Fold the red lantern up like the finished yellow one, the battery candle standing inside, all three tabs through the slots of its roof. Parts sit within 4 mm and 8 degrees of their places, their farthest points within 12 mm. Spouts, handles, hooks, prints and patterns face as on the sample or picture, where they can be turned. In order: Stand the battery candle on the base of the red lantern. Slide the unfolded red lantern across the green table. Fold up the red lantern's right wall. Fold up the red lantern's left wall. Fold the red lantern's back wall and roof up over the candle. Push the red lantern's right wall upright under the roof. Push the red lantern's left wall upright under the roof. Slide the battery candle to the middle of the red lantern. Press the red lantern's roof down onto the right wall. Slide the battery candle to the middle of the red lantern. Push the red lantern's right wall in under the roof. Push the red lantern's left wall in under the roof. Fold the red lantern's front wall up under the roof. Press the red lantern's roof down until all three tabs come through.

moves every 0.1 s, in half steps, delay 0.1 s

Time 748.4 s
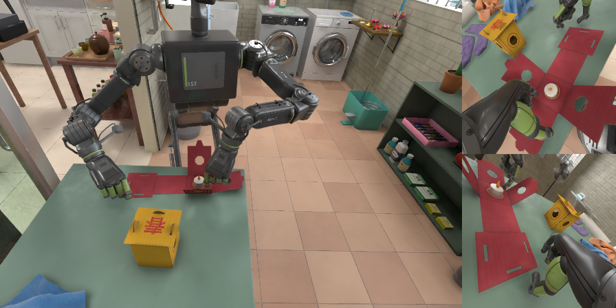C539 R426650374509599492575487435029t516517607i516577607m506543574r490540566l479539560e369630455 L499641392499594534545470584052t515499625i515408625m506456575r490460566l479461560e572598442

hold
R502496504
R504494503
hold
hold
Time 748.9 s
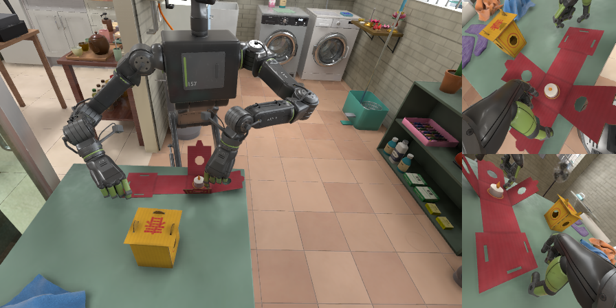C539 R426650374509599492575487435029t516517607i516577607m506543574r490540566l479539560e369630455 L499641392499594534545470584052t515499625i515408625m506456575r490460566l479461560e572598442

hold
R502508504 L501504502
R504518505 L502510504
R506516504 L502516504
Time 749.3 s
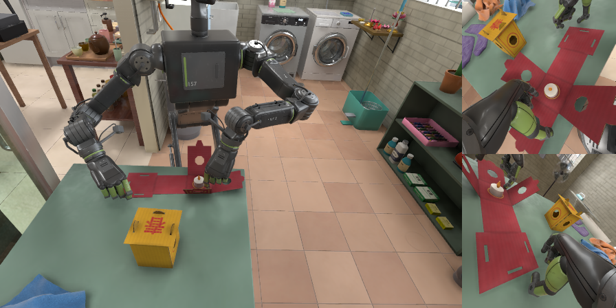C539 R426652374509599492575487435029t516517607i516577607m506543574r490540566l479539560e370631456 L499643392499594534545470584052t515499625i515408625m506456575r490460566l479461560e572598442

R505508502 L503516501
R510502502
R515500504
R514498502 Li500498500
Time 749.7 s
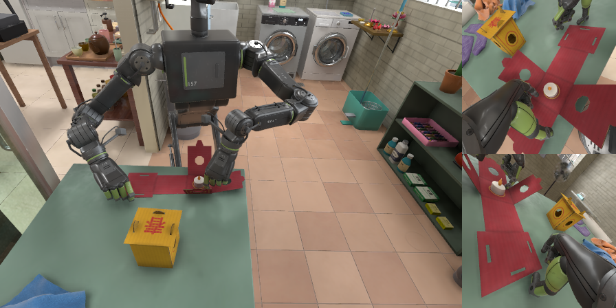C539 R428653375509599491575488435029t514516607i516577607m506543574r490540566l479539560e370631455 L499644392498594533545471584051t515499625i515410625m506456575r490460566l479461560e572599442

R510496502t502500500e508508498 Li500497500
R508492503
R506488504 Li501495500
R505480502t503501499
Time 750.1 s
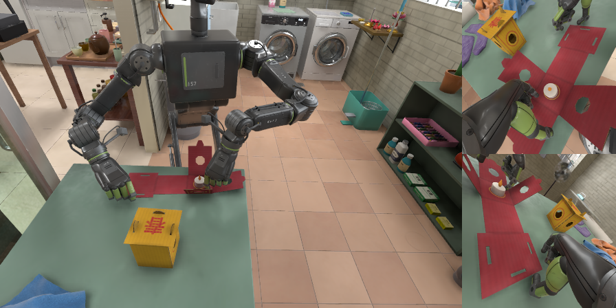C539 R428652375509599492575488435030t514516607i516577607m506543574r490540566l479539560e371632455 L499644392498594533545471584050t515499625i514411625m506456575r490460566l479461560e572599442

R505472502t504501499 Li501494500
R510464502 Li501494500
R513458503 L500506504i501493500
R520456504t504501499
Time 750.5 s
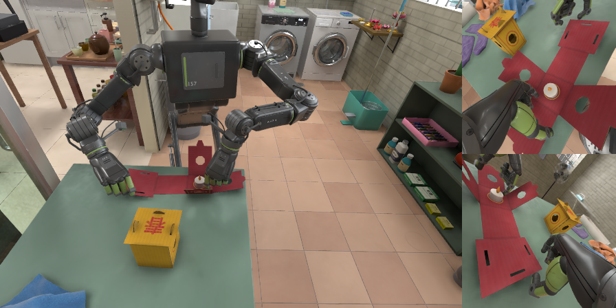C539 R429645375509599491575488435029t515516607i516577607m506543574r490540566l479539560e370630452 L499644392498594533545471585050t515499625i515410626m506456575r490460566l479461560e572599442

R525454506501500502500 Li501492499
R534454506499500512500
R542458504497500521500 Li502491498
R549462505498500528500t503500500
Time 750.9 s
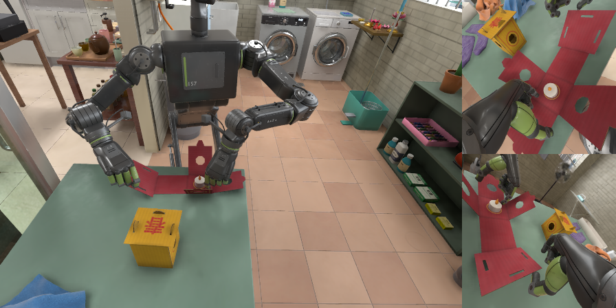C539 R435635375500600491576494436028t517517606i516577607m506543574r490540566l479539560e372625442 L499644392498594533545471585051t515499625i515410626m506456575r490460566l479461560e572599442

R552468506499502530500 Li502491498
R554476505499502530500
R554480505496500529500t499499500 Li501491499
R552484506496500524500t497499500
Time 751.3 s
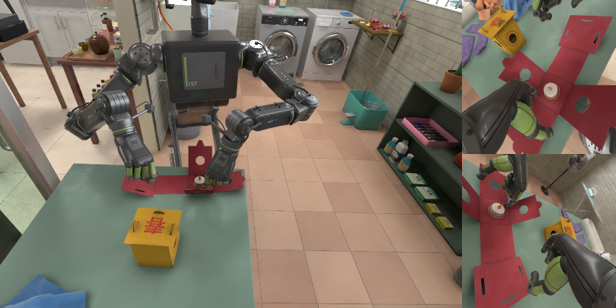C539 R446630376478597490576510435028t519517607i516577607m506543574r490540566l479539560e383621426 L499644392498594533545471585051t515499625i516409625m506456575r490460566l479461560e572599442

R545490505497500517500e548488457 Li500491499
R521494503e513484480
R494498501501500493500e477486507 Li500491498
R460504500503500479500 Li500491498
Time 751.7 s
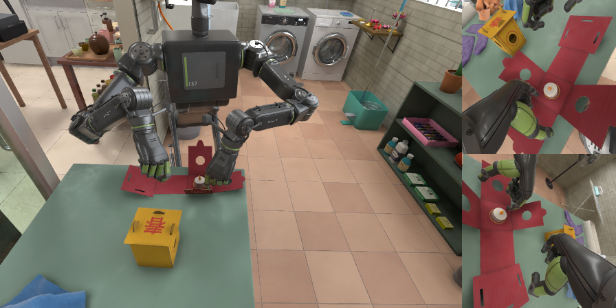C539 R451628376472595489575514435029t516516607i516577607m506543574r490540566l479539560e387618421 L499644392498594533545471584051t515499625i516408626m506456575r490460566l479461560e572599442

R437512498504500467500
R429520497502500463500
R434526497503500465500 Li500492499
R440518496501500470500
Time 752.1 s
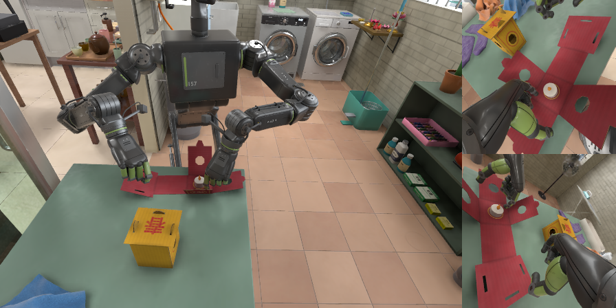C539 R437633375498600491576496435029t516516607i516577607m506543574r490540566l479539560e369618439 L499644392498594533545471585053t515499625i515406625m506456575r490460566l479461560e572599442

R445508496500500478500
R457524499500500487500
R475544499 Li500494499
R488534499
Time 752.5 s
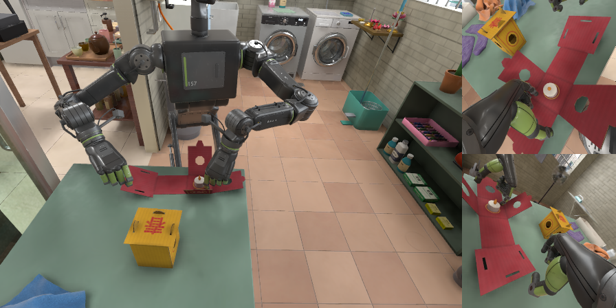C539 R428639375510599491575487435029t516516607i516577607m506543574r490540566l479539560e362618451 L499644392498594533545471585053t515499625i515406625m506456575r490460566l479461560e572599442

hold
Li500495500
hold
R503500501
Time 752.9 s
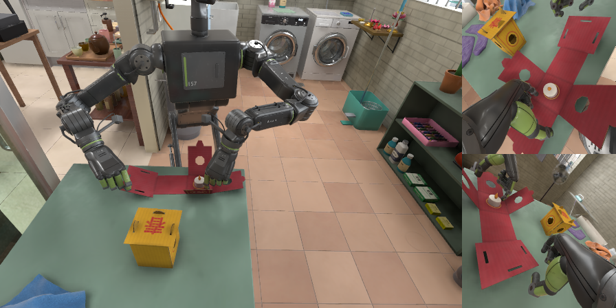C539 R427641374509599491575487435029t516516607i516577607m506543574r490540566l479539560e362619451 L499644392498594533545472584052t515499625i515407626m506456575r490460566l479461560e572599442

R508508498 Li501495499
R513514496501500502500
R514510497 Li501496499
R513502500 Li501496499
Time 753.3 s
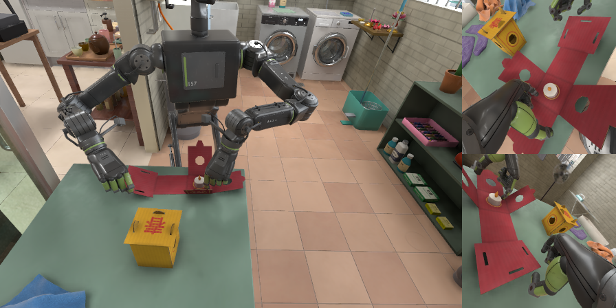C539 R429643374509599492575488435029t516516607i516577607m506543574r490540566l479539560e364620450 L499644392498594533545472585052t515499625i515407626m506456575r490460566l479461560e572599442

R512490501
R513478503 Li500496499
R520470504500500504500 Li500496499
R523464502499500507500
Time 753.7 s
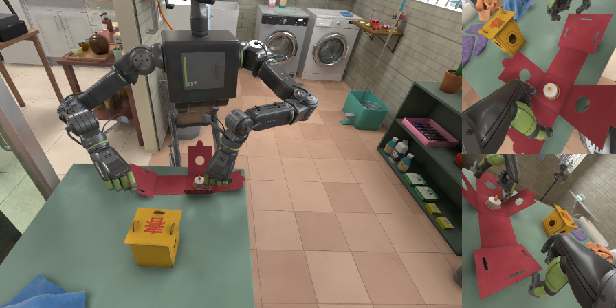C539 R432640374507599492575489435029t516516607i516577607m506543574r490540566l479539560e365620447 L499644392498594533545472585052t515499625i515407625m506456575r490460566l479461560e572599442

R526462503500500509500
R529466504500500509500
R528474502500500509500 Li500497500
R523482502499500507500
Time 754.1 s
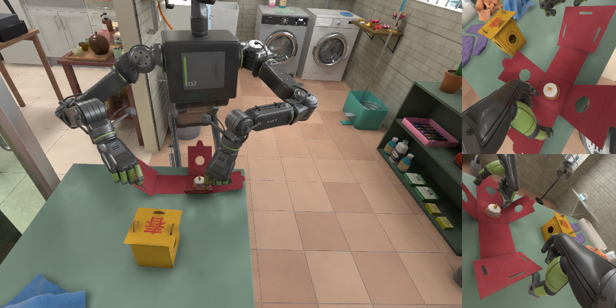C539 R438633374500600492576494435029t516516607i516577607m506543574r490540566l479539560e369618439 L499644392498594533545472584052t515499625i515407625m506456575r490460566l479461560e572599442

R514488502498500505500
hold
Li500498500
hold
Rt501500500
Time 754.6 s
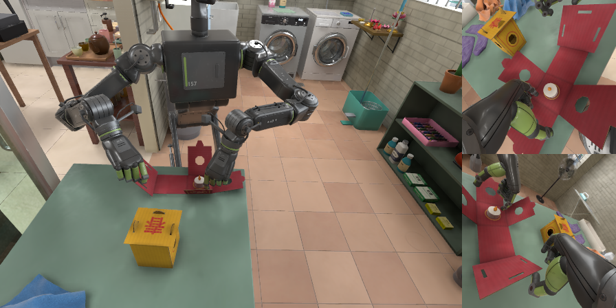C539 R439632374498600491576496435029t516516607i516577607m506543574r490540566l479539560e370618437 L499644392498594533545472585052t515499625i515407625m506456575r490460566l479461560e572599442

hold
R508496503501500502500
R520490504499500507500 Li500498499
R529486504497500513500
R536486505499500516500
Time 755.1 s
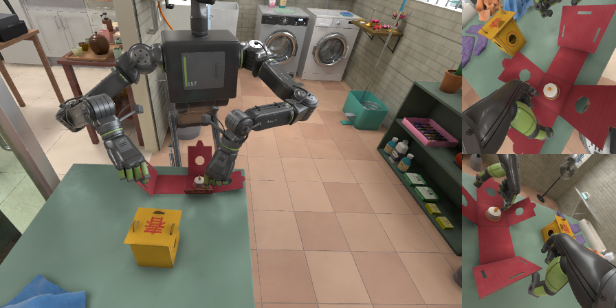C539 R442630374494599491576498435029t516516607i516577607m506543574r490540566l479539560e373618433 L499644392498594533545472585052t515499625i515407625m506456575r490460566l479461560e572599442

R540488505500500518500
R540490505498500519500t500501500
R538494504497500517500
R533496504498500514500 Li500499501
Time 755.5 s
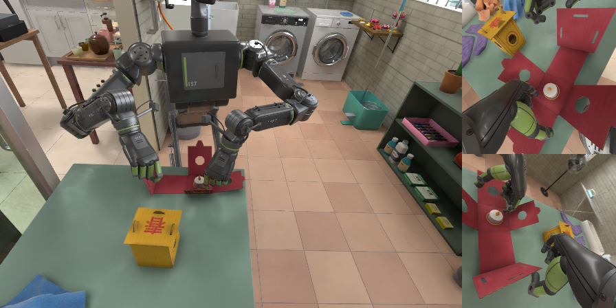C539 R449628375481598490576508435029t516517607i516577607m506543574r490540566l479539560e383617423 L499644392498594533545472584052t515499625i515407625m506456575r490460566l479461560e572599442

R522498505499500512500
hold
R489498501500500496500
R468498498501500484500t500499500
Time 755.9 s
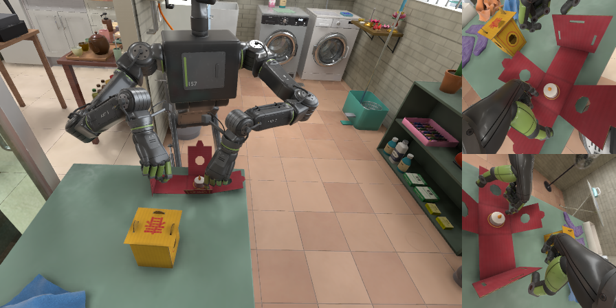C539 R453628375475596489575513435028t516517607i516577607m506543574r490540566l479539560e386617421 L499644392498594533545472584052t515499625i515407626m506456575r490460566l479461560e572599442

R453504499502500477500
R444512499502500472500
R444520499503500470500
R445528498501500470500e441506580
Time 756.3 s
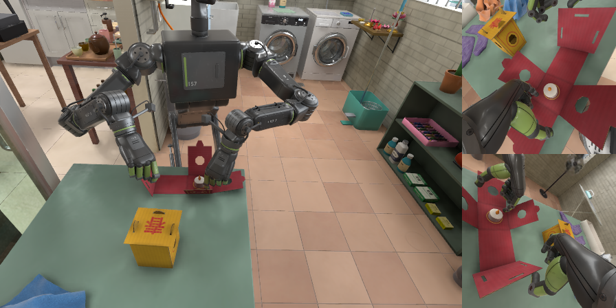C539 R442631374493599491576499435029t516516607i516577607m506543574r490540566l479539560e371617435 L499644392498595533545472585052t515499625i515407626m506456575r490460566l479461560e572599442

R452532497502500477500
R461534497502500486500
R466528499501500493500
R467514501 Li501499499
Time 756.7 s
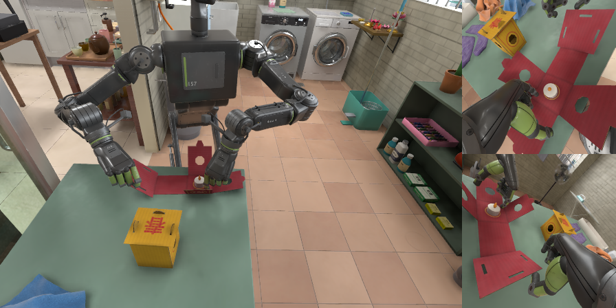C539 R433638374509599492575488435029t516516607i516577607m506543574r490540566l479539560e364618447 L499644392498595533545472585052t515499625i515407626m506456575r490460566l479461560e572599442

R475502499
R489498501
hold
hold
